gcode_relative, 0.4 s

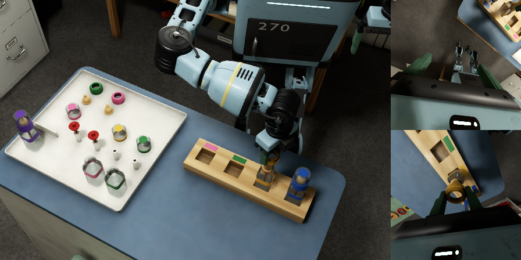R 482 -34 970, 0 -1 -100, -74 67 -1, 45. L 273 207 1197, 0 0 -100, 0 -100 0, 110. Base. Camera 1186 -163 2019, -59 -7 -81, -12 99 0

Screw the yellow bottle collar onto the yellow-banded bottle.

T1 G91 G1 X0.5 Y0.5 Z-36.0 A0.0 B0.0 C0.0 S37.0
